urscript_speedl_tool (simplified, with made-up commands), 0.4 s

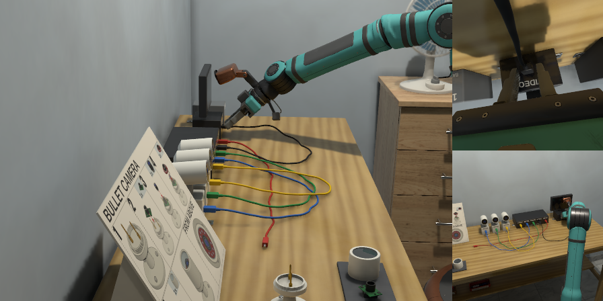R 12 571 2043, -73 68 4, -6 0 -100, 30. Base. Camera 617, 0 31 95, 100 -1 0

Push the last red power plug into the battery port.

speedl(in_tool([-0.025, 0.061, -0.146, -0.09, 0.00, -0.08]), a=5)
rq_move(186)
set_base([0.000, 0.000, 0.000])
